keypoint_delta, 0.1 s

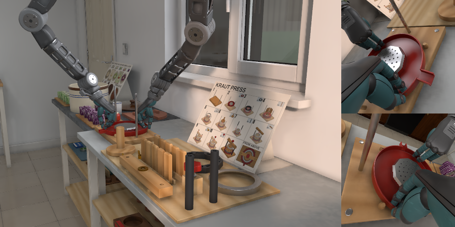R -110 421 1554, 19 98 2, -98 19 5, 0, tips 16 40 123, 24 53 125, 6 53 125, -10 42 56. L -311 420 1564, -15 99 5, -99 -15 5, 0, tips 17 -39 124, 28 -51 125, 7 -52 125, -10 -43 56. Base. Camera 466, 0 22 97, 100 0 0

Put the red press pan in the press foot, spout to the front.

R501503502505499500496501500t503520491i497489495m499488494r500500500 L498504502498500500498500500t501476489i491517492m499507497r500500500 B500500500
